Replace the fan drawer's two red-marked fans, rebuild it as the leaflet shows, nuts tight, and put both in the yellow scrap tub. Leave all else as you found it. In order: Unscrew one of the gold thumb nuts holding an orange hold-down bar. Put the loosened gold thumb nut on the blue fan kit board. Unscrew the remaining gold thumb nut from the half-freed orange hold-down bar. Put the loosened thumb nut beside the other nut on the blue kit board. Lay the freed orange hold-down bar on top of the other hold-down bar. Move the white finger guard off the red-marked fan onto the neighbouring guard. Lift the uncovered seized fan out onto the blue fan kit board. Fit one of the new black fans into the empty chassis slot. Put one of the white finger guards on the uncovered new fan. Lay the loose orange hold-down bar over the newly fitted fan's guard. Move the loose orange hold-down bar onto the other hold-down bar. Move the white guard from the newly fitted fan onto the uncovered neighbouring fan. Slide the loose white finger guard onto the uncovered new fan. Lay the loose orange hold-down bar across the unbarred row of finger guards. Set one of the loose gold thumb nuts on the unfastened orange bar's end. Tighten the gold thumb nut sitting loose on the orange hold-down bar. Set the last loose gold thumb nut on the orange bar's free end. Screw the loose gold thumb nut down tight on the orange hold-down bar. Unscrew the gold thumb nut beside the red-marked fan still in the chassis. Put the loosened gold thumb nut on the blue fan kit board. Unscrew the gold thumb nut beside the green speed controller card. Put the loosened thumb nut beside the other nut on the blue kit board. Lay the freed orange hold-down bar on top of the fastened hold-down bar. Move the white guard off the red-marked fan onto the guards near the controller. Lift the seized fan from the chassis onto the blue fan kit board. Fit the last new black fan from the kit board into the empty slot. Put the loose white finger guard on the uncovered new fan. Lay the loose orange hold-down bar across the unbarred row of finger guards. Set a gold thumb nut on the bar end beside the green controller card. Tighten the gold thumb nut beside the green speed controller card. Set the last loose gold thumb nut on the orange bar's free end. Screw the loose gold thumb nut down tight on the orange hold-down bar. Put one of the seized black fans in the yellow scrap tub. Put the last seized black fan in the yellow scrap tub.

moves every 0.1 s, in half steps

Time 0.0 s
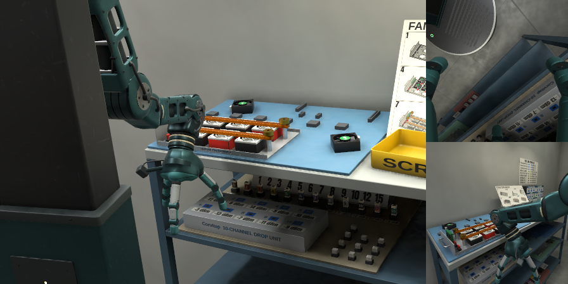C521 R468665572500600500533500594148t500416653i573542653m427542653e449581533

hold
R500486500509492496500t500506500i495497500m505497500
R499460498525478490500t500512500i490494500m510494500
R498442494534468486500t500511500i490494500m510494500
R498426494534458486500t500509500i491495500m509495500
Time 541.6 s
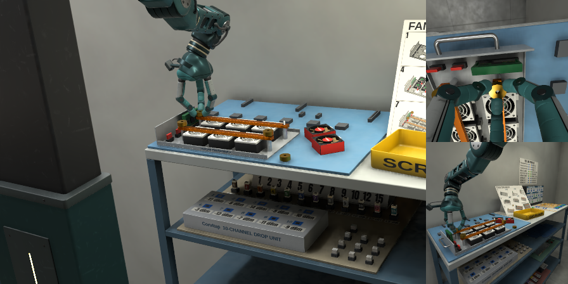C521 R479628647500600499593500537019t500483652i516509653m484509652e471545598

hold
R500498503500504500500
R500500503500514500500t500519490i476485484m523486485
R500500503501542498500t500524486i469481477m529482478
R500500503501572498500t500525485i469481476m530482477
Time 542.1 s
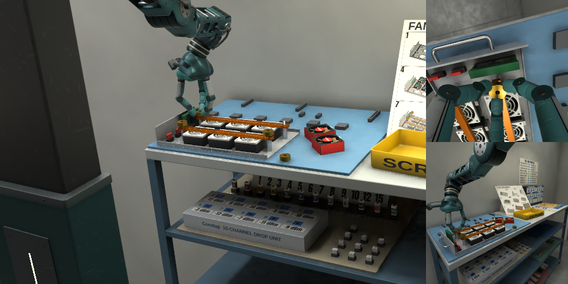C521 R479628647500600499598500518018t500483652i516509652m485509652e470550595

R500500503501594498500i469481476m530482477
R503500503501608498500i469481477m529482478
R503500500500616500500
R501500496500620500500t500523487i472483479m532481477
R498500493500622500500
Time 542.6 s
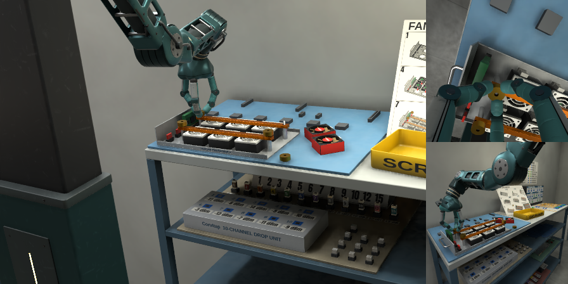C521 R479628648500600499577499436017t500485651i513507651m482511653e464567577

R498500493498624499500i473484480m533480476
R495500496501600498500
R498502499503556497500t500525485i470483478m531481476
R498502499
Rt500522486i470482477m531481476
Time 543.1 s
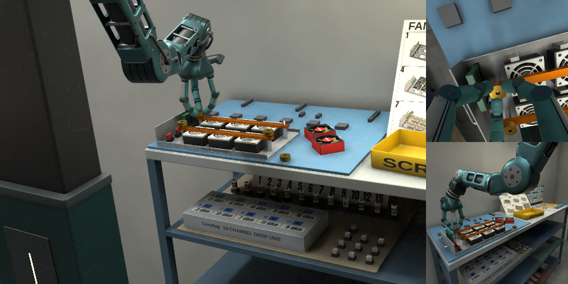C521 R479627648500600501520501402017t500485651i514508652m483510652e458574569

hold
Rt500512494i482490489m519488489
Rt500501500i498499500m502499500
Rt500499500i501500500m499500500
Rt500498500i501501500
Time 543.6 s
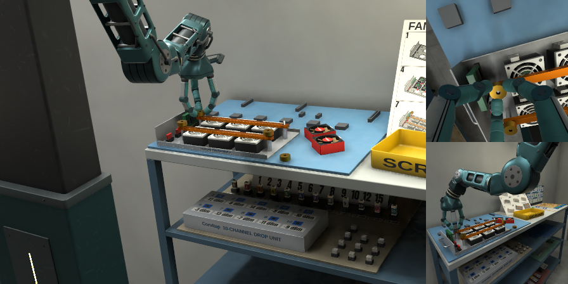C521 R479627648500600501520501402021t500484651i516509653m481511653e458574569

R498504496497500500500t500498499i501501499m499500499
Rt500498499i501501499m499501499
Rt500492501i506504499m495503500
Rt500491501i507504499m496502500
Rt500493502
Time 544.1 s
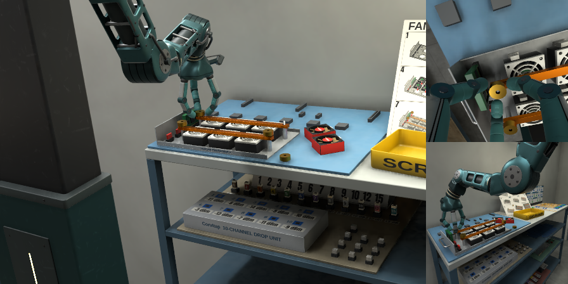C521 R479628647500600500520500402035t500475652i522513652m478513652e457574569

Rt500497501i502501500
R500492500
R500476500
R501462498500496500500
R505454494500490500500
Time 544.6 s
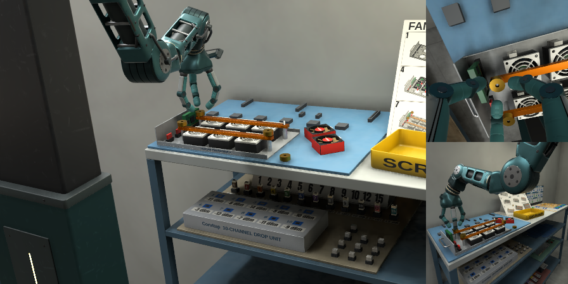C521 R479622647500600500522500402037t500474652i523514652m477513652e458574569

R512454486500478500500
R517460477500462500500
R524468468500448500500
R530478462500434500500
R533486455499426502500
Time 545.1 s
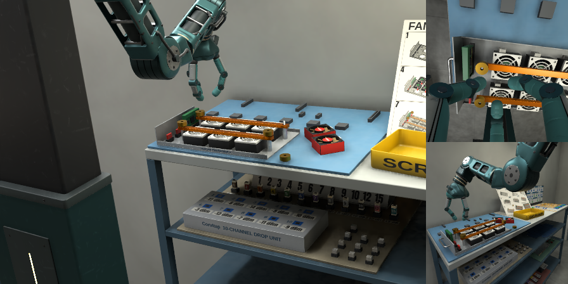C521 R485613639500600500561500421037t500473652i523514652m477513652e463572569

R535492453499424502500
R535496453506422492500
R533500449525422480500
R530502447541422464500
R528502445548424447500
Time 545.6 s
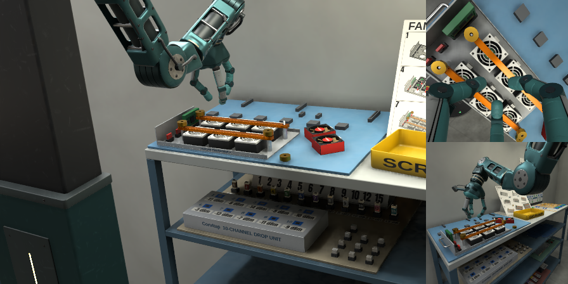C521 R494613627514596524597491479037t500473652i523514652m477513652e465575562

R529502448542428436500
R530502449527432431500
R530502452509436431500
R532502454492440433500
R533502455479444438500
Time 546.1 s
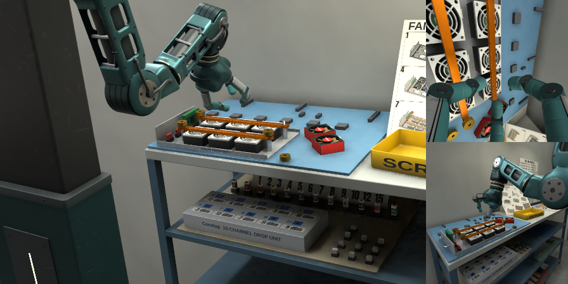C521 R503613614541574553573438530037t500473652i523514652m477513652e452582543

R533500455471444441500
R533500455465446449500
R533500455458446454500
R534498458453446460500
R534498458446444467500
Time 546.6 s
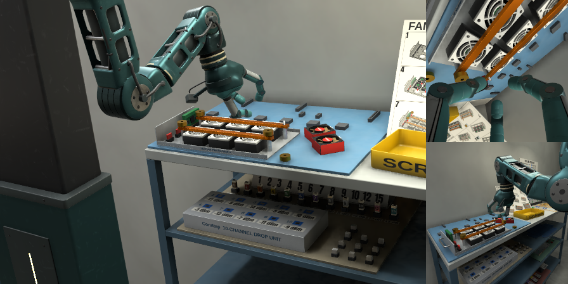C521 R512612602546574549517438577037t500473652i523514652m477513652e449583540

R536498457440444475500
R536498457435442484500
R538498459432436497500
R539498460429432516500
R539500460430428530500
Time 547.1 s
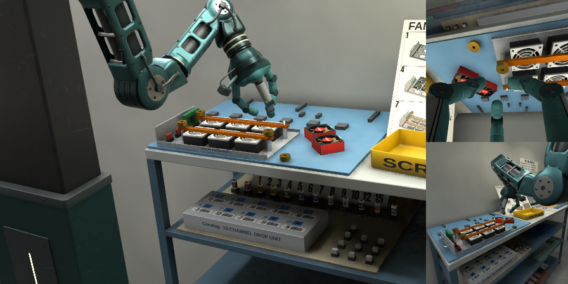C521 R521613590525595520463490592037t500473652i523514652m477513652e456581548

R539504457441424542500
R535514459456430539500
R527528465476444522500
R516542475492458506500
R506548484500474500500
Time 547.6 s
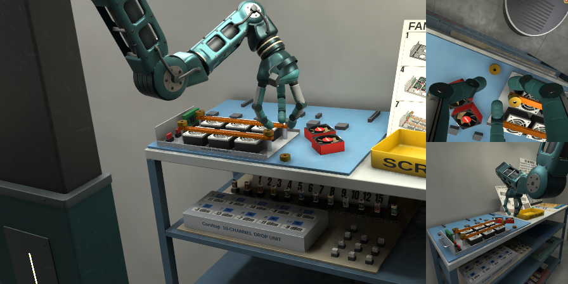C521 R527618581499600499424500565037t500473652i523514652m477513652e465578552

R502548491501486498500
R501548496501492498500
R501546498
R500542500
R500530500
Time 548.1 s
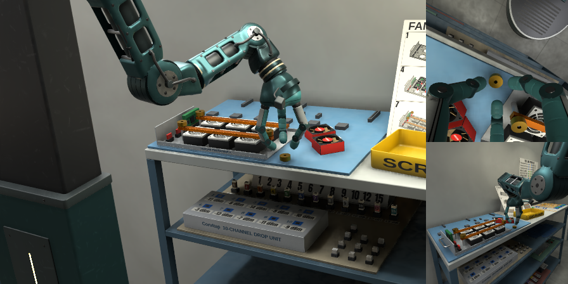C521 R528631579500600499419500559037t500473652i523514652m477513652e463579549

R500514500
hold
hold
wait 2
R502498501
hold
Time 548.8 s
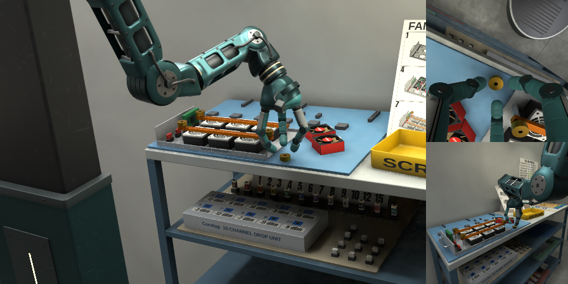C521 R528632579500600500420500559037t500473652i523514652m477513652e463579549

hold
hold
R502512501
R503524503500498500500
R503530500
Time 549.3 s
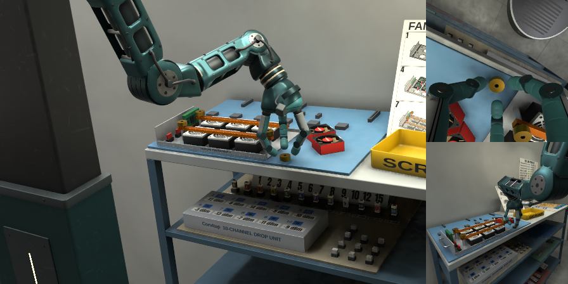C521 R528635580500600499419500559037t500473652i523514652m477513652e463579549

R501528498
R498518499
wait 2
R500500500
Rt500503500i499499500m502499500
Rt500505500i497498500m504498500
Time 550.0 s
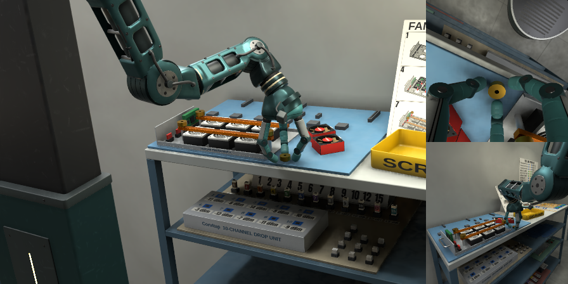C521 R528638580500600499419500559036t500474652i523513652m478513652e463579549

hold
Rt500505500i497498500m504498500
Rt500505500i497498500m504498500
Rt500505500i497498500m504498500
Rt500505500i497498500m504498500
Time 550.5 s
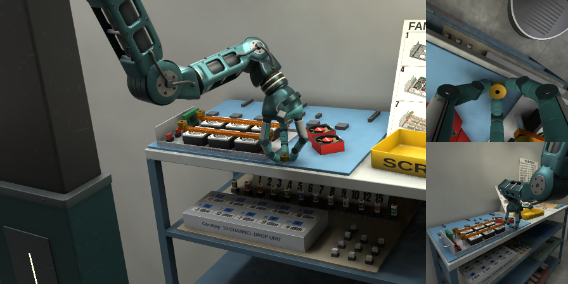C521 R528638580500600500419500559024t500481653i519511652m483510653e463579549

Rt500499500i497498501m500500499
Rt500503499i498499500m503498499
Rt500508496i492495496m510494495
Rt500513494i487493492m515491492
Rt500510495i490494494m512493494
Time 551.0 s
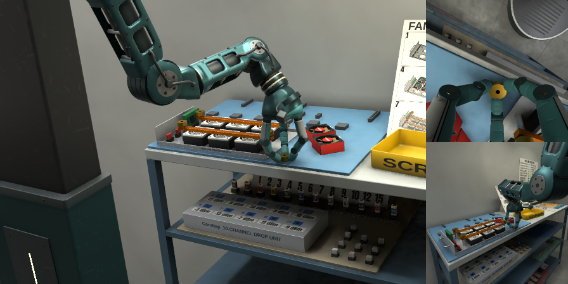C521 R528638580500600500419500559021t500483652i517510652m484509652e463579549

Rt500509496
hold
hold
hold
R500494500
R500474503
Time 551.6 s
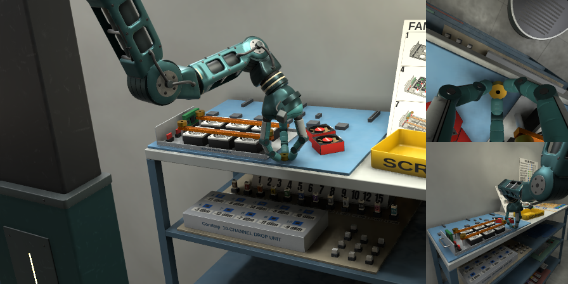C521 R528638580500600499419500559020t500483652i517510652m484509652e463579549

R500450506500494500500
R503442521501478498500
R505446541500458500500
R508458567500434500500t500510496i489494495
R511470588500412500500t500511495i488493493m513492493
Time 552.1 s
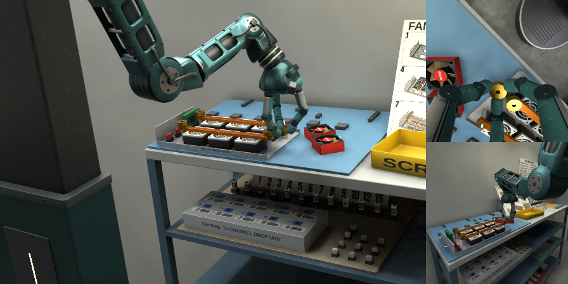C521 R530625590500600500403500525020t500483652i517510652m484509652e464579551

R512484603502400501500t500512494i486492492m515491492
R511494604502396501500t500513494i485491492m516491492
R511498588500412500500
R509498566501432498500
R506502536503462500500
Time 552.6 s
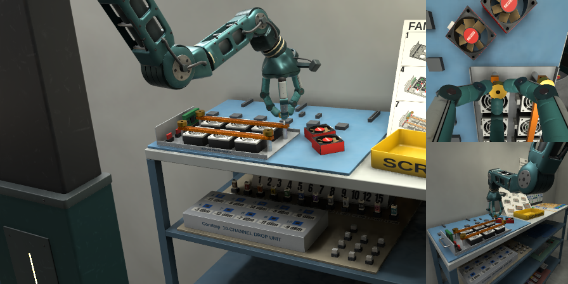C521 R532623613500600499413500451019t500483652i517510651m485509652e469575559

R501504511
Rt500511495i488493494m513492493
Rt500509496i490494495m510493494
hold
Ri490494495
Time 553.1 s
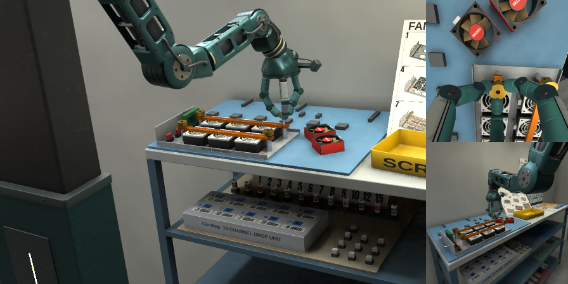C521 R532624613500600500414500449020t500483652i517510651m484509652e470575559

hold
R500502500
R499502502
R499506502
R500508500
R500512500
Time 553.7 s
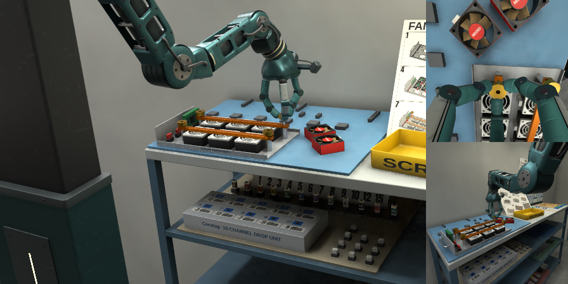C521 R532625613500600500414500450020t500483652i517510651m484509652e470575559

R500512500
R500508500
R500506500
hold
hold
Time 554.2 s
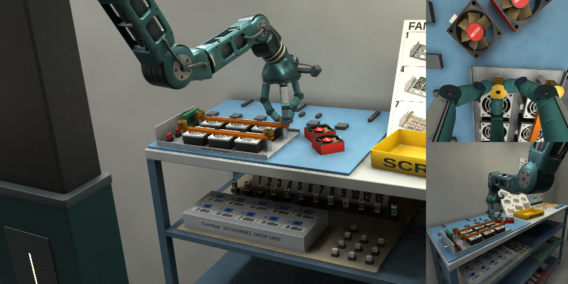C521 R532627613500600500414500450020t500483652i517510652m484509652e470575559

R500502500499546502500m510493495
R500502500499592502500m510493495
R500502500500614500500i489493495m511493495
R500502500500616500500t500511495i488492494m513492494
R500502500498618499500t500512494i486491492m514491492
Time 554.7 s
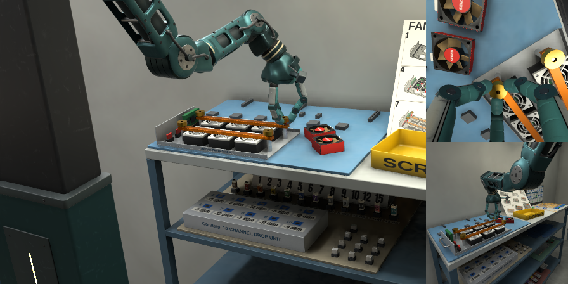C521 R533627613499600501402499520020t500483652i517510652m485509652e472570567

R500502500497616500500t500513494i485491492m515491492
R500502500499618502500i485491492m515491492
R500502500499614502500i485491492
R500500500499594502500
R500500500499576502500
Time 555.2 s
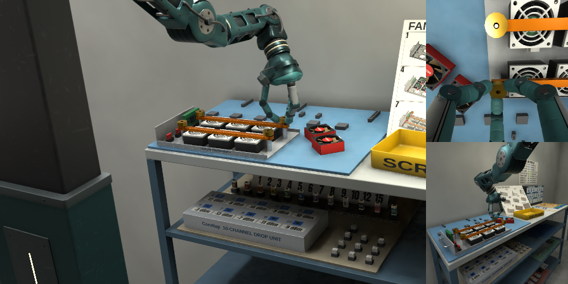C521 R533627613500600500463500593019t500484652i517510651m485509652e484555580

R499502502500566500500
R499500502503572500500
R497500500508590497500
R497500500511608496500
R499500502510616498500
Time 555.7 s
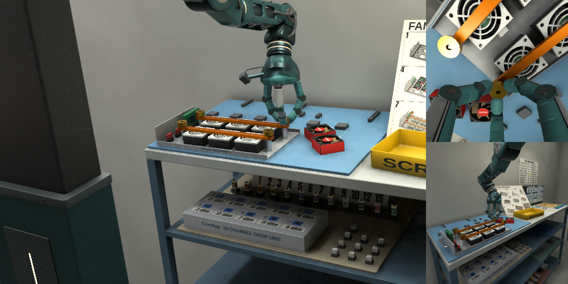C521 R533627612503600502527497596019t500484652i517510651m485509652e495541584

R499500502508616499500e531496476
R500500503506616505500
R500500503503616508500e521512466
R502500504499616510500e516522466
R503502503497610510500
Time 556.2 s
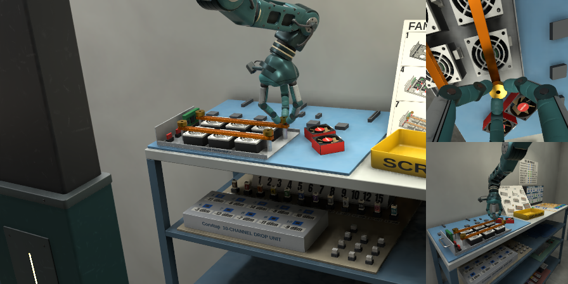C521 R532627612503600501599497514019t500484652i517510651m485509652e500542577

R502502501499594507500
R502500501502582501500
R502502501501580498500
R502502501500594500500t500511495i487492493m513492493
R502502501500608500500t500512494i486491492m515491492
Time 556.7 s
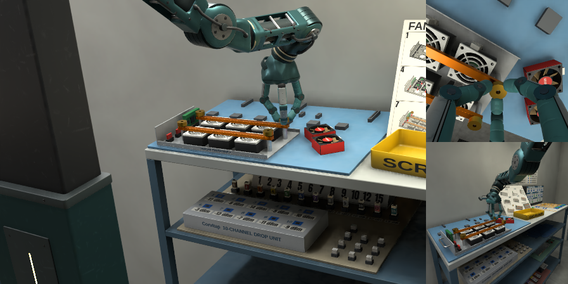C521 R532627613500600500578500437019t500484652i517510651m485509652e492559565

R502502501500616500500i486491492
R502502501500616497500i486491492
R502502501500616497500i486491492
R500502500500616500500
R500502500500616500500
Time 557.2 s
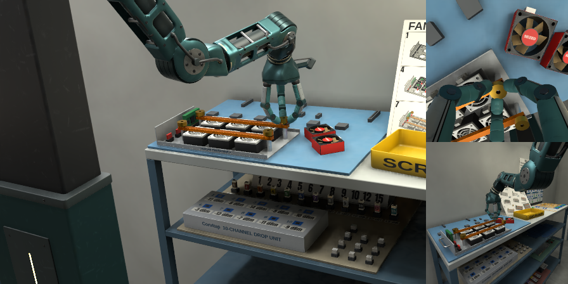C521 R532627613500600500484500401019t500484652i517510651m485509652e476573557

R502500501500602500500
R500500500501562498500
R500500500
Rt500509496i489492494m512493494
Rt500508497i490493495m510493495
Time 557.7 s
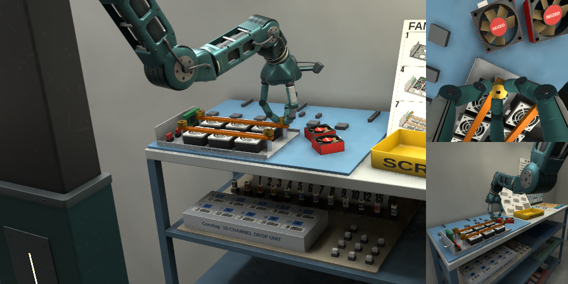C521 R532627613500600500440500420020t500483652i517510651m485509652e471575556

Ri490493495
Ri490493495
R500502500t500509496i490493495
R498502499
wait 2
R500502497499498502500t500506498i493495497m507496497
R500502497499496502500t500501499i498499499m502499499
R500502497500494500500t500499500i501500500m499500500
R500502497500484500500t500499500i501501500m499501500
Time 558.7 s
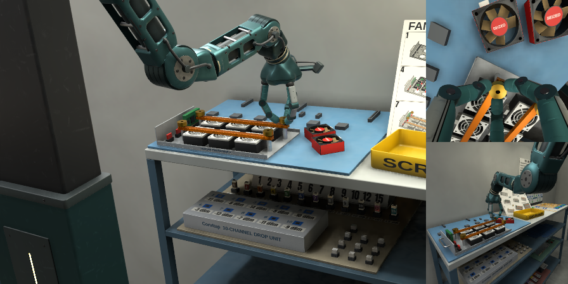C521 R532627613500600500443500418022t500482653i518510652m484509653e472575556

R500502497500448500500t500498500i502501500m498501500
R500502497500410500500t500498500i502501500m498501500
R500500500500390500500t500495499i504502500m496502500
R502498501500384500500t500495499
R503498503502384501500i501501500
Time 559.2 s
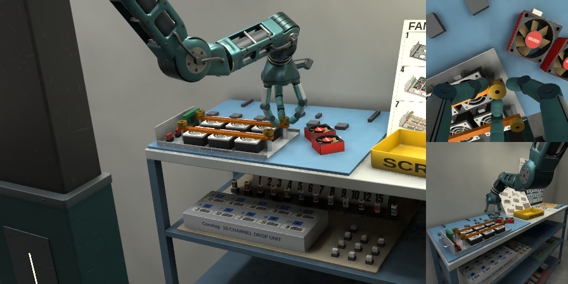C521 R532627612500600499515499401031t500476652i521512652m480511653e480570558

R502498501502384501500t500499500i500500501
R502498501502386501500
R502498501500388500500
R502498501500404500500
R500500500500418500500
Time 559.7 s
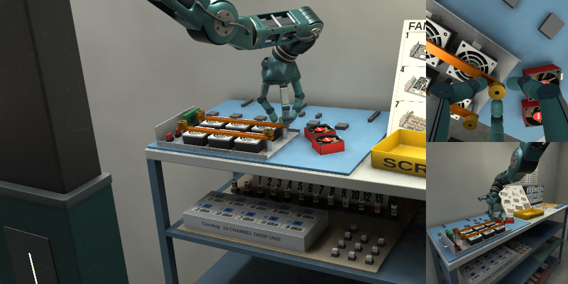C521 R532627613500600500591500458033t500475652i522512653m479512653e495554569

R500500500500426500500
R497500500501414496500
R496498499505398491500e500466537
R496500499503388490500
R496502499499386492500
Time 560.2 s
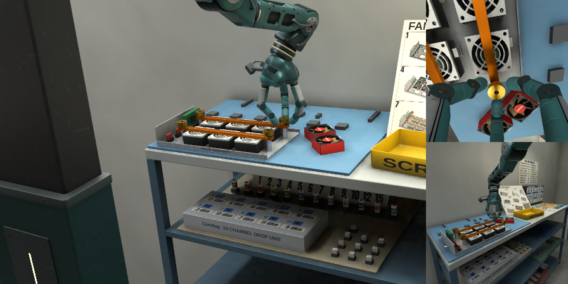C521 R532627613505600504592494540033t500475652i521512653m479512653e499542579

R497498500497386495500
R497500500493384499500
R500502500490386502500
R502500501489386507500
R500502500490398505500
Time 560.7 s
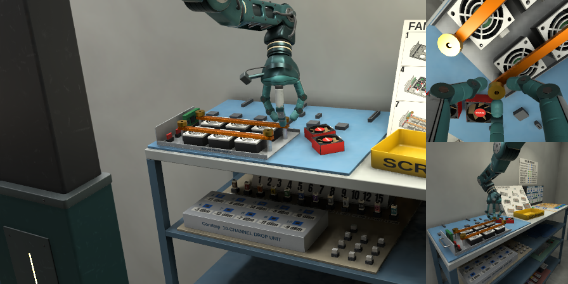C521 R532627613501600502512498599033t500475652i521512653m479512653e493543585

R498500499494412500500
R497500497498420499500
R498500499501412498500
R500500500502398501500
R498500499500388500500
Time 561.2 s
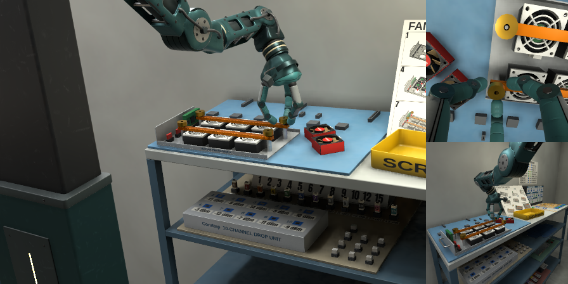C521 R532627613500600500443500582033t500475652i521512653m479512653e479562576

R500500500500384500500
R498500499501386498500
R500500497501386498500
R500500497500384500500
R501500498500388500500
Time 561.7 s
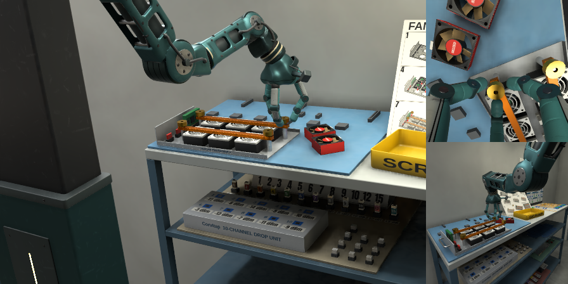C521 R532627613499600499402499481033t500475652i521512653m479512653e470574562

R503498500501424498500
R503500500501468498500
hold
hold
R497500500t500501500i498499500m502499500
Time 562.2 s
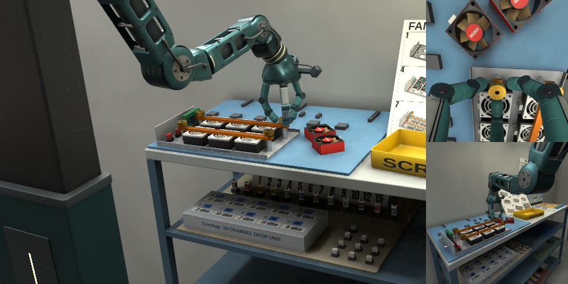C521 R532627613500600500414500450033t500475652i521512653m479512653e469575558

R497500500500504500500t500504500i495497500m505497500
R498498499502506501500t500504500
R500500500500506503500t500504500i495497500m505497500
R500500500499506502500t500504501i495497500m505497500
R500500500498516499500t500499500i499499499m505497500
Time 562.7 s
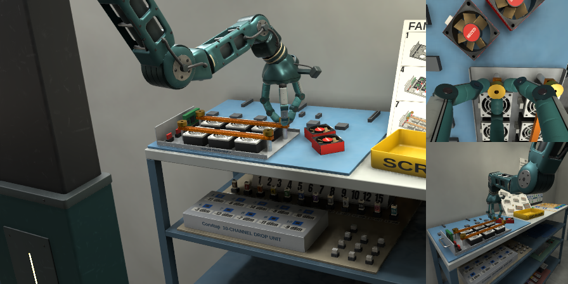C521 R532627613499600500412499453023t500479653i517510653m484509653e470575559

R500500500500552500500t500504498i493496496m506497497
R500502500500592500500t500509495i488493493m511494493
R502500501498616499500t500511495i488493493m512493492
R502500501498622499500t500512495i488493494m513492492
R502500501500624500500t500513494i487492493m514491491
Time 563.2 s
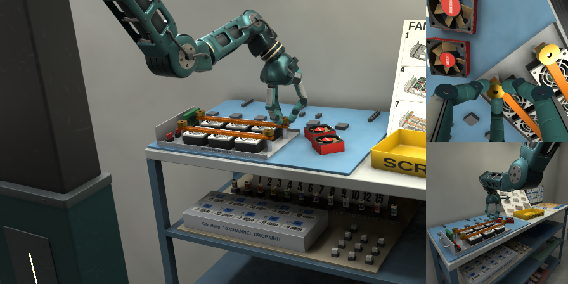C521 R532627613499600500404499530019t500480652i514508651m486508652e472570568

R503498500500624500500i486492493m515491491
R501498498497624500500
R501498498499624502500
R501498498503624500500
R500498497504624498500
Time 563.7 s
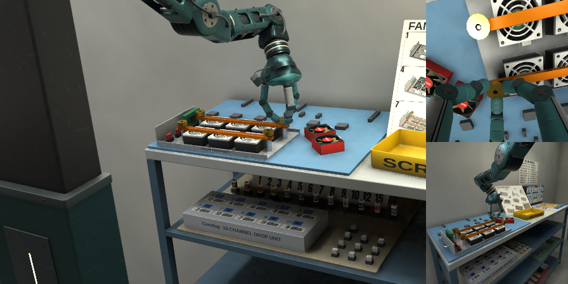C521 R532627613500600502485499599019t500480652i514508652m486508652e487551582

R498498496507624498500t500513494m514490491
R497498495510624498500i487491493m514490492
R498498496508624499500i487491492m514490491
R497498497505624504500i487491492m514490491
R497500497501624508500i487491492m515489491
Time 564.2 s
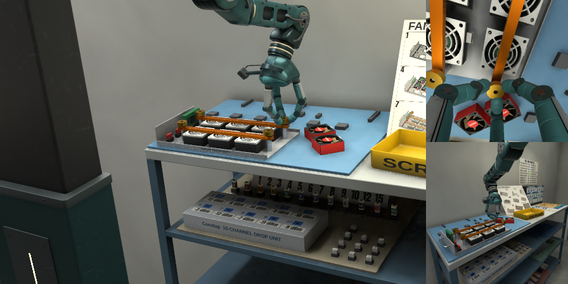C521 R533627613506600504582493556019t500480652i514508652m486508652e499540581

R497500500498622512500i487491492m515489491e516514463
R497500500499608510500i487491492m514489491
R494498500499590507500i487491492m514489491
R494498500500582503500i487491493m514489491
R496500502502594501500i487491492m514489491
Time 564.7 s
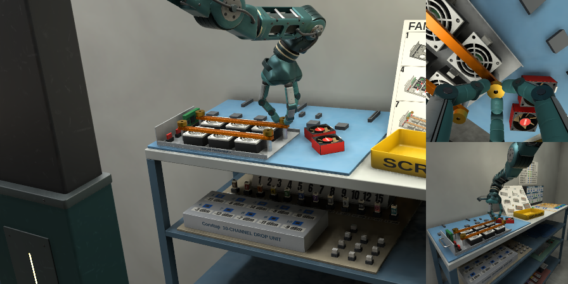C521 R533627613500600499595500468019t500480652i515508652m486508652e497551571

R496500502503610500500i487491492m514489491
R494500500501622498500i487491493m514489491
R496498502501624498500i488491493m514489491
R495500503501624498500i487491493m514489491
R496500505501624498500i487491493m514489491
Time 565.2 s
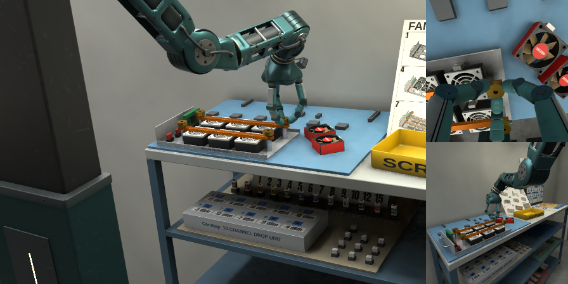C521 R532627612499600499519499402019t500480652i515508652m486508652e482569559

R497498503500620497500i487491493m514489491
R497498503501618496500i487491493m514488491
R499498504501586496500i488491493m513488491
R499498504501540496500i488490493m513488491
R502498504503510497500i487490493m513488491
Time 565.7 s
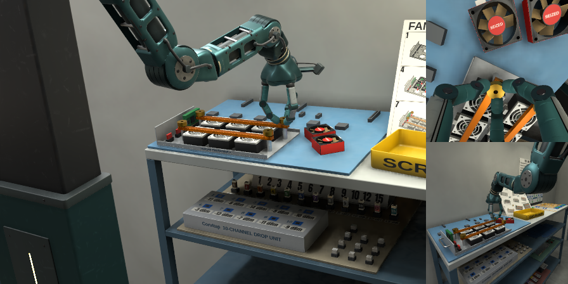C521 R532627612498600499441499419019t500480652i515508652m486508652e472575556

Ri488490493m513488491
Ri488491493m513489492
R502498504500498497500t500506497i494495497m506494496
R502498504500496497500t500499500i500500501m500500501
R502498504500494497500i501500500m499500500
